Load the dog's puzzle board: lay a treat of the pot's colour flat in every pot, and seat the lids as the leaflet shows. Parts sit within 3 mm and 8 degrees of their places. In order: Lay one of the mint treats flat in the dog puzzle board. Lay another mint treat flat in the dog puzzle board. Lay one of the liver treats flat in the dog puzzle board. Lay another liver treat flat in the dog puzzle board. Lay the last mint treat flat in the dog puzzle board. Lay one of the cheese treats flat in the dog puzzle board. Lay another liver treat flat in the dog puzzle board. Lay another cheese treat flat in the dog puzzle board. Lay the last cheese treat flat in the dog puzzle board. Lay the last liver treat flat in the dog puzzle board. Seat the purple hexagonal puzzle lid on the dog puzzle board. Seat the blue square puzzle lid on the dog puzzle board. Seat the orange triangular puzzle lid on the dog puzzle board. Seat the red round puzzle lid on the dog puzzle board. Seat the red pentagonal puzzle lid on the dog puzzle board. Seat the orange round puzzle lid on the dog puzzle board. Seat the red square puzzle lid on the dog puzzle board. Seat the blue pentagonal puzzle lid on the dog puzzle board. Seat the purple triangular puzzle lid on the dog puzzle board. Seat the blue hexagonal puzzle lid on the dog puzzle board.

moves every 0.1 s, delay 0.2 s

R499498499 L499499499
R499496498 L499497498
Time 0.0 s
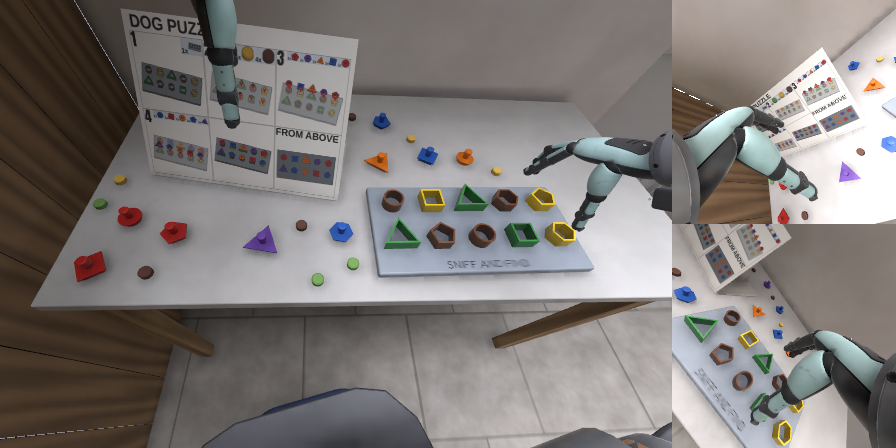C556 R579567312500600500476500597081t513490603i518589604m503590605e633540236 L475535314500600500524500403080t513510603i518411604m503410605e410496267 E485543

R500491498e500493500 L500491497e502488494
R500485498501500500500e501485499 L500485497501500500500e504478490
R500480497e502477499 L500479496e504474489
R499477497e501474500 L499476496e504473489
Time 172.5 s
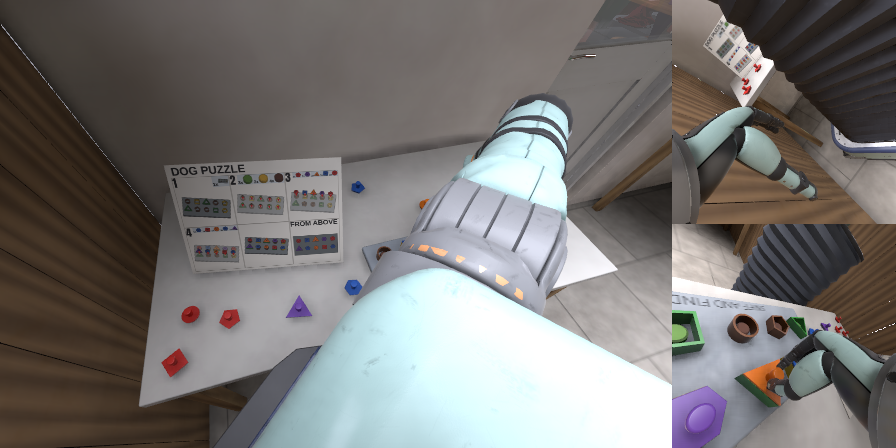C553 R577658363500600500430500429009t513524604i513553605m506538553e574556343 L437662174500600500504500400080t513510603i518411604m503410605e464565110 E445552

R499485500t500492500m500498506
R496477499m500499507
R484474495m500499506
R469476490m499500504
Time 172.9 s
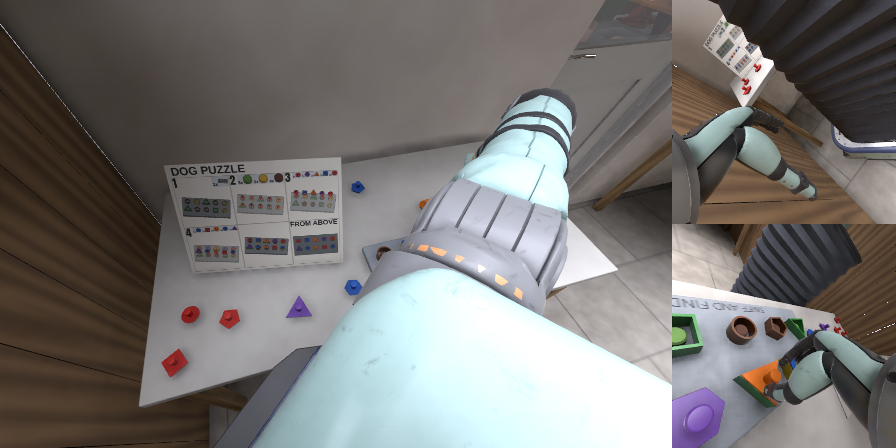C553 R577654363500600501430501429022t513515604i513563605m506536556e575550343 L437662174500600500504500400080t513510603i518411604m503410605e464565110 E445552

R457486486
R450496484
R447502483499499501500
R447504483
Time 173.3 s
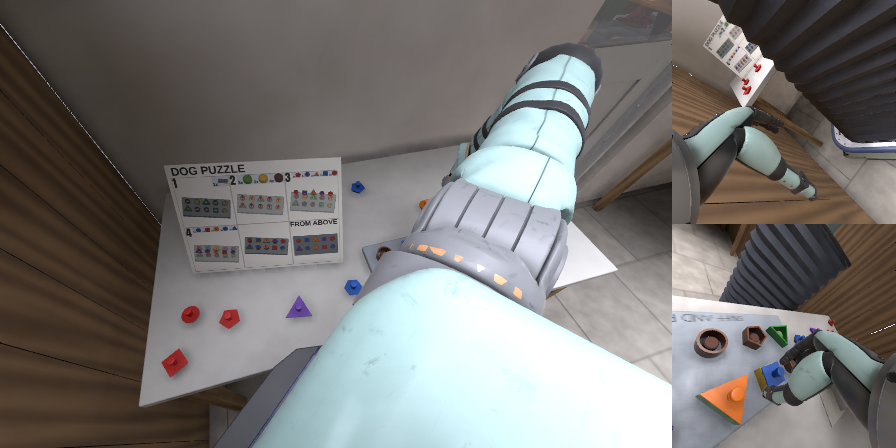C553 R563647358501600501430501429023t512514604i513564605m505536562e572539344 L437662174500600500504500400080t513510603i518411604m503410605e464565110 E445552

R448505483
R448506483
R448506483
R448505483500500500500
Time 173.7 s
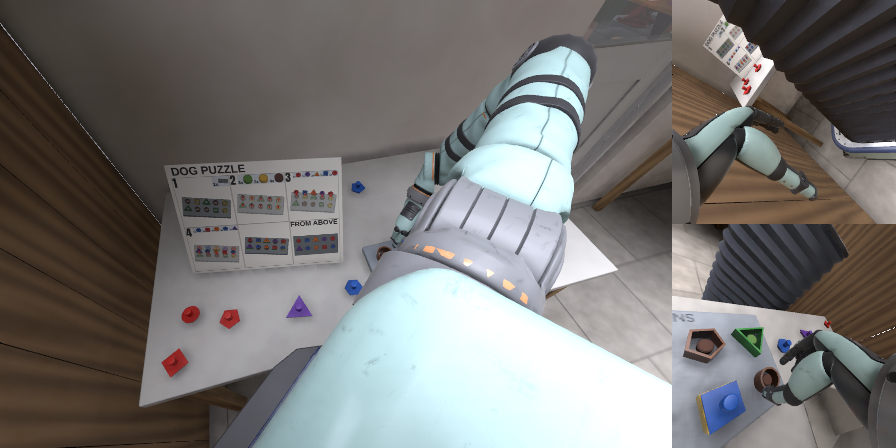C553 R540650351500600500430500428024t512514604i513564605m505536562e570541346 L437662174500600500504500400080t513510603i518411604m503410605e464565110 E445552

R448505482
R448505482
R448505483
R448504483500499500500
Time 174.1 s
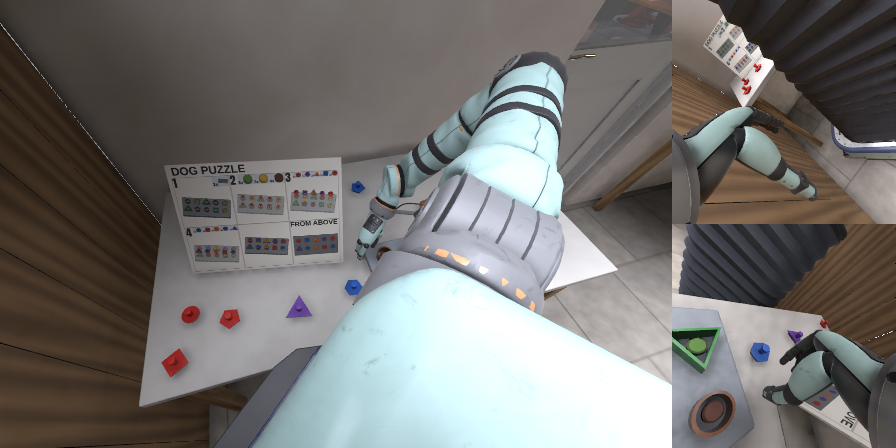C553 R517653344501600500431501428024t512514604i513564605m505536562e565548350 L437662174500600500504500400080t513510603i518411604m503410605e464565110 E445552

R448503482
R448503483
R448503483
R449502482
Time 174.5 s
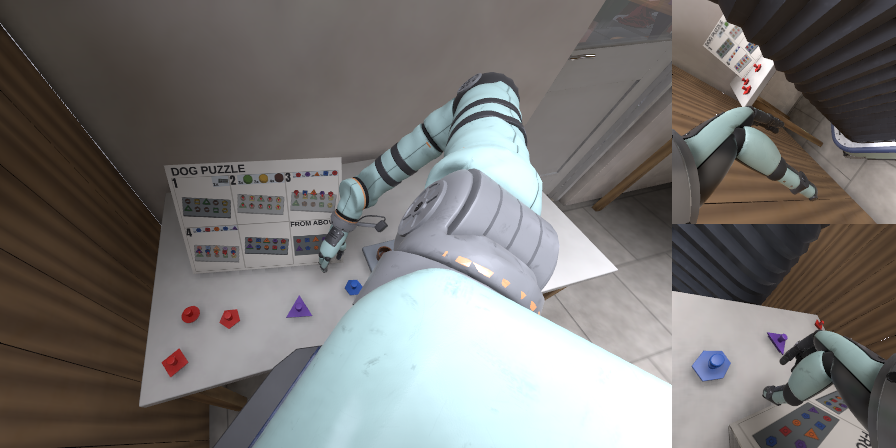C553 R494655336501600500431501427024t512514604i513564605m505536562e553557354 L437662174500600500504500400080t513510603i518411604m503410605e465565110 E445552

R449501482
R449501483500500501500
R448501483
R448500483
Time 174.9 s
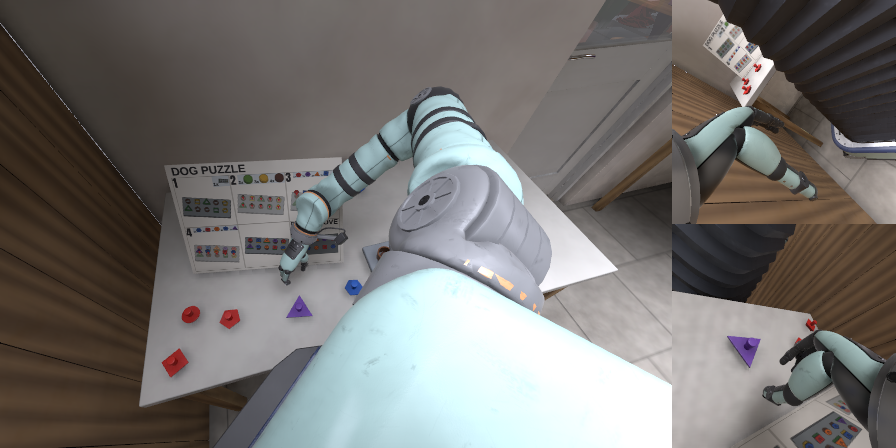C553 R472657329501600500431501427024t512514604i513564605m505536562e535564357 L437662174500600500504500400080t513510603i518411604m503410605e465565110 E445552

R449499483
R449499484
R449499484500499500500
R449499484
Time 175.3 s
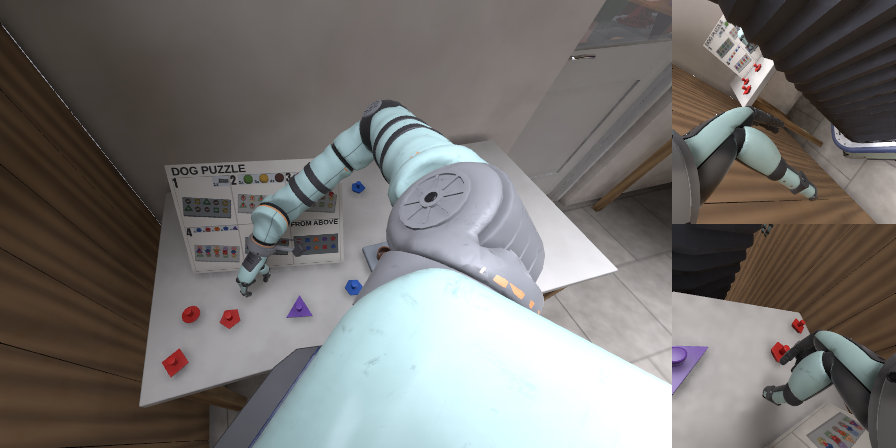C553 R449657322500600500432500427024t512514604i513564605m505536562e515570355 L437662174500600500504500400080t513510603i518411604m503410605e465565110 E445552

R448499484
R449499485501500501500
R456501488
R465503491
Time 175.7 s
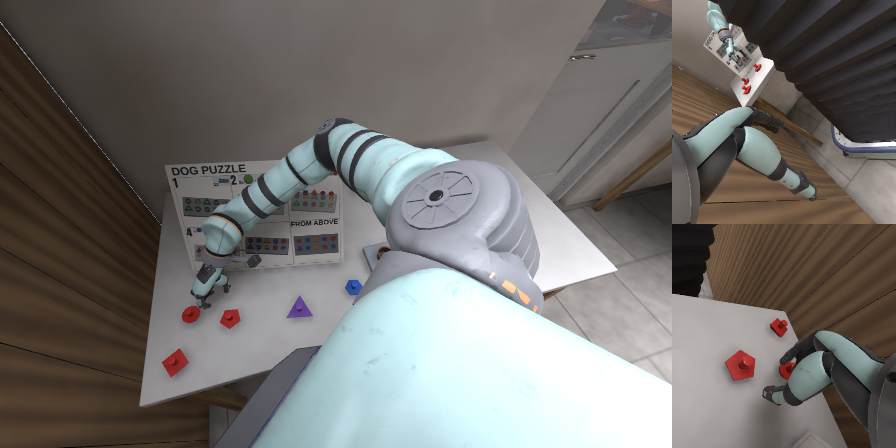C553 R426658315501600500432500426024t512514604i513564605m505536562e496575347 L437662174500600500504500400080t513510603i518411604m503410605e465565110 E445552

R479504495
R492505498
R499503500
hold
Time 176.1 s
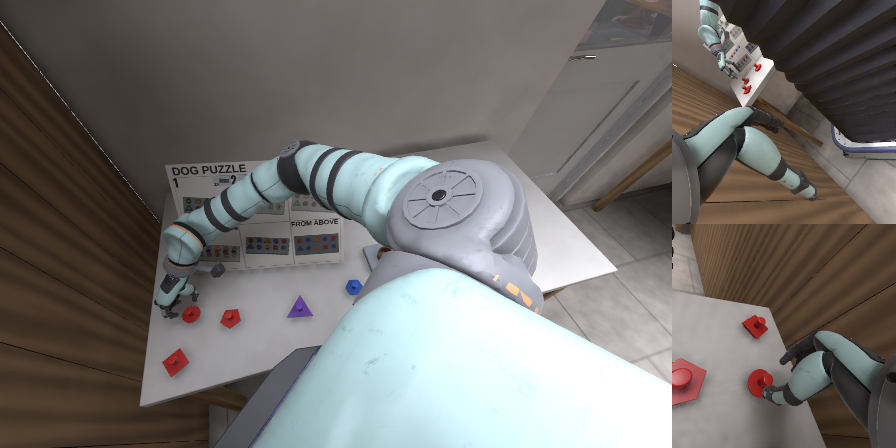C553 R413660311501600500432501426024t512514604i513564605m505536562e487578340 L437662174500600500504500400080t513510603i518411604m503410605e465565111 E445552

hold
R501499501
hold
hold
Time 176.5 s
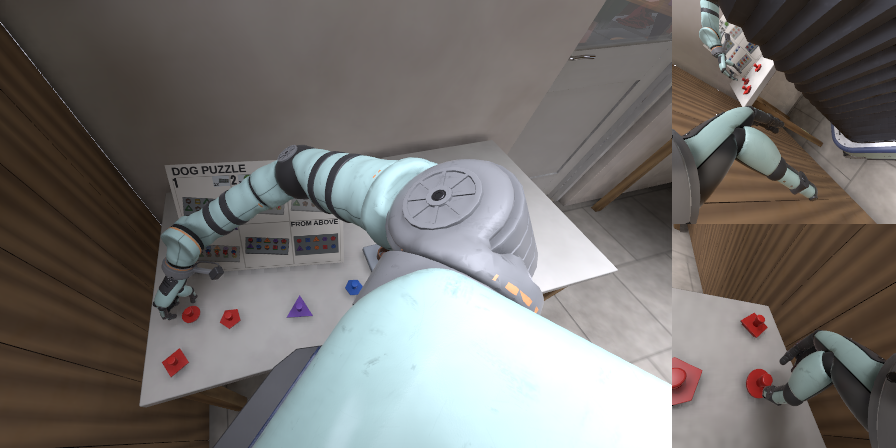C553 R412661311500600501432501426024t512514604i513564605m505536562e487579340 L437662174500600500504500400080t513510603i518411604m503410605e465565110 E445552

hold
hold
R502499501
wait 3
R501508501t500506500i500494500
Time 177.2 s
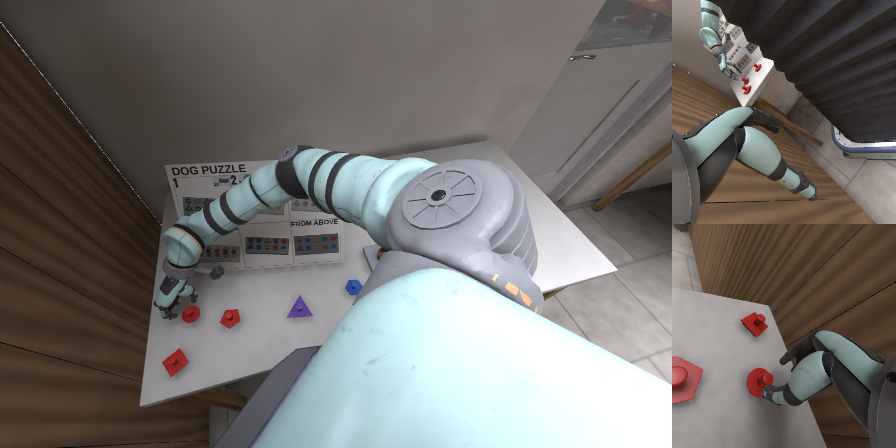C553 R412661311500600501432501426024t512514604i513564605m505536562e487579340 L437662174500600500504500400080t513510603i518411604m503410605e465565110 E445552

R501517502t500511500i500489500
R501515501t500512500i500488500
R500508500t500511500i500489500
R501503500t500504500i500494500
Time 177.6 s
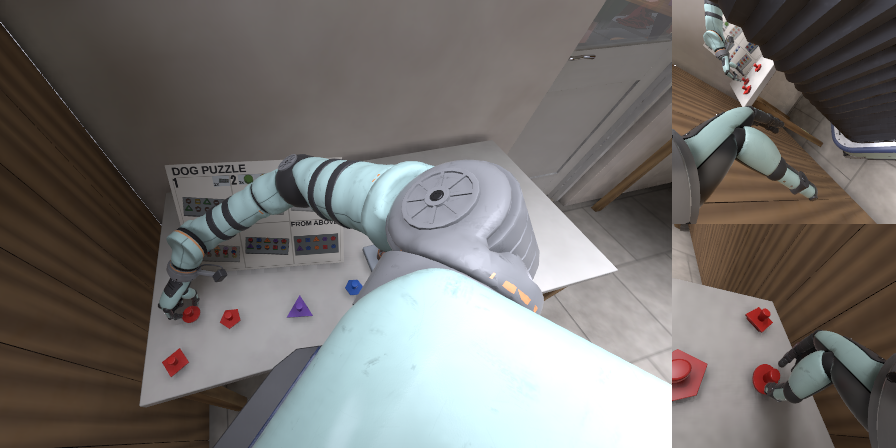C553 R413666312500600500432500426010t513523604i513555606m505536562e487583337 L437662174500600500504500400080t513510603i518411604m503410605e465565110 E445552

R501500501t500499500i500497499
R501500501t501505498i501492497
R501500501499500500500t501511496i502488495m501500498
Rt502515495i503486495m501500497
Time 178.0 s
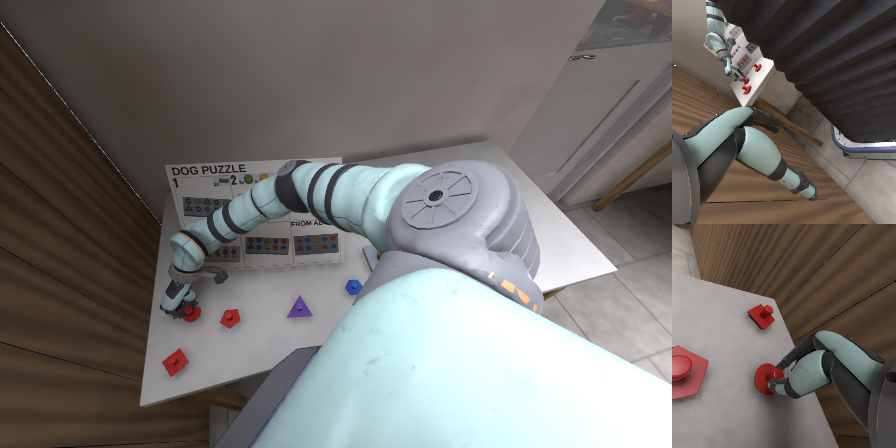C553 R412667312500600500432500426006t512525605i513551605m505536562e486584336 L437662174500600500504500400080t513510603i518411604m503410605e465565111 E445552

Ri502487495
R501497500m500500497
R501486500500499500500i502486495m500500497
R503475502500498500500
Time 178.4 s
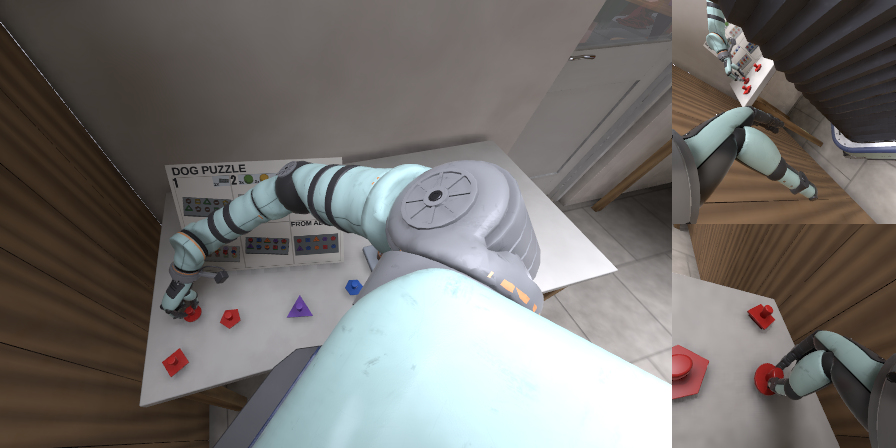C553 R413667312500600500432500426005t513526604i513550605m506536559e487584336 L437662174500600500504500400080t513510603i518411604m503410605e465565110 E445552

R516472506500497500500m500500497
R531474512500497500500
R542481516500497500500
R548487518499497500500m500501498
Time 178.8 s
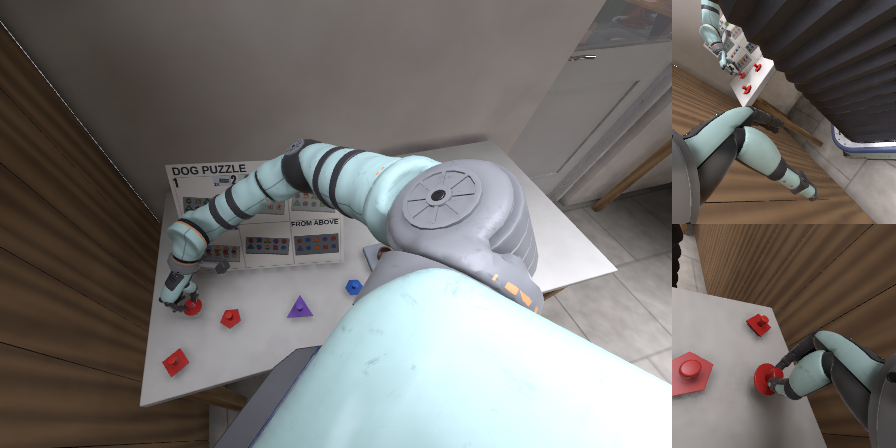C553 R419657315500600501435500424005t513526604i514550605m506536555e494575346 L437662174500600500504500400080t513510603i518411604m503410605e465565111 E445552

R551491519499497500500
R551494518499497499500
R550495518499497499500
R550495518500497499500
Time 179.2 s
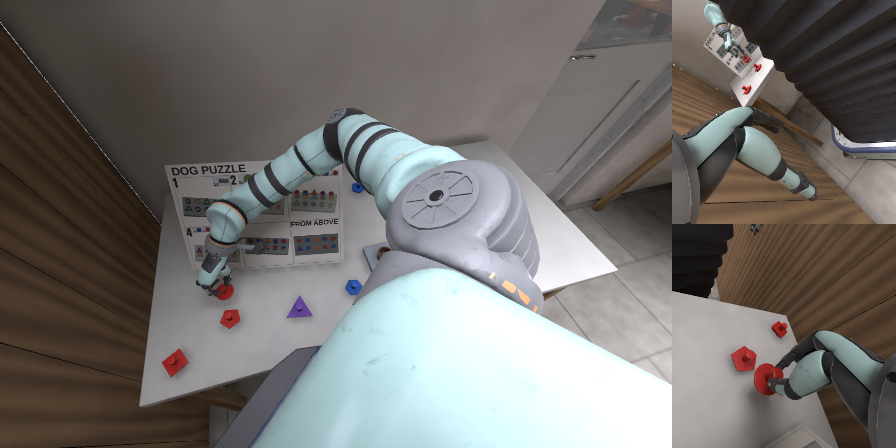C553 R440653322500600500438500422005t513526604i514550605m506537553e511568355 L437662174500600500504500400080t513510603i518411604m503410605e465565110 E445552

R551496517500497499500
R551497517499497500500
R552498517499497500500
R551498517500497499500
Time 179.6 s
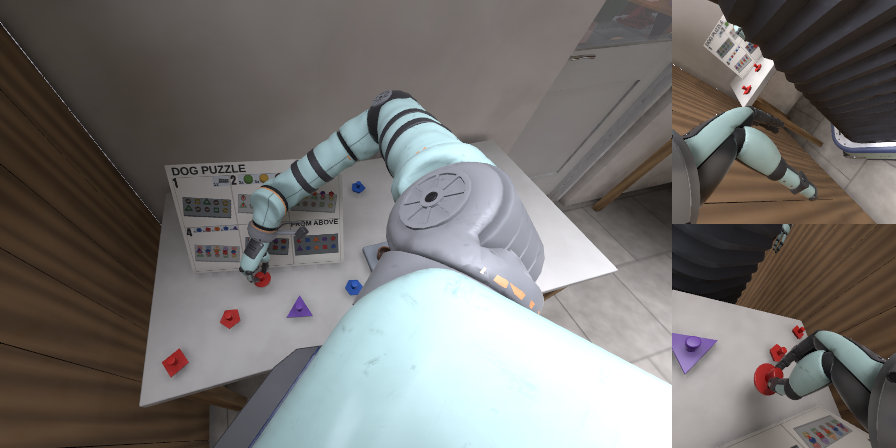C553 R462651330499600500441500419005t513526604i514550605m506537553e531563358 L437662174500600500504500400080t513510603i518411604m503410605e465565110 E445552

R551497517500497499500
R550497516499497499500
R550498515499497499500
R551498516500497499500
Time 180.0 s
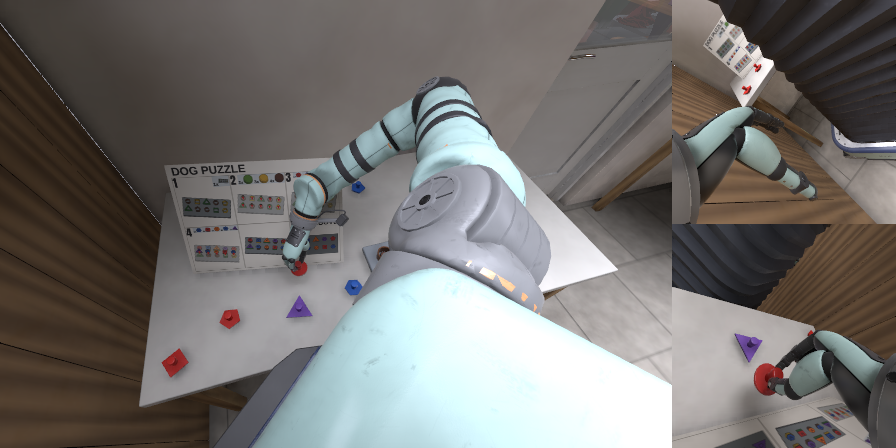C553 R484650337500600500445500417005t513526604i514550605m506537553e547556356 L437662174500600500504500400080t513510603i518411604m503410605e465565110 E445552

R550498516500498500500
R550498515500498500500
R550498515500497499500
R550499515500497499500t503514495
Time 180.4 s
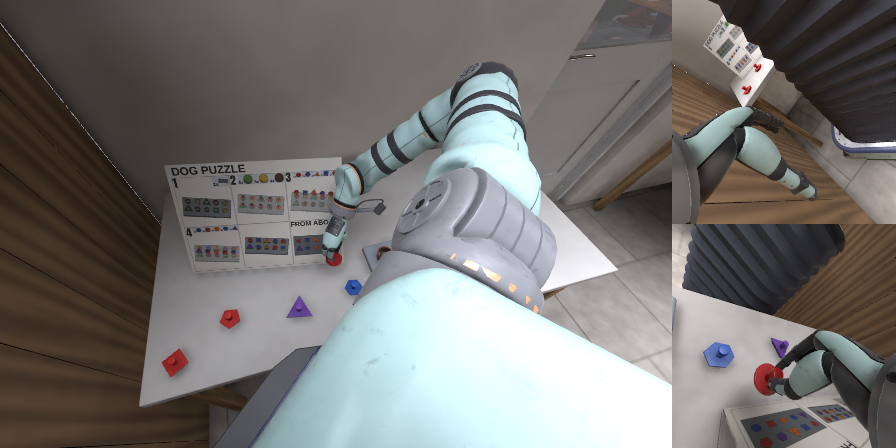C553 R507650343499600500448500415005t513526604i514550605m506537553e559549353 L437662174500600500504500400080t513510603i518411604m503410605e465565110 E445552

R550500515500497500500
R549501514500497500500
R541504512500497499500
R531508509500497499500
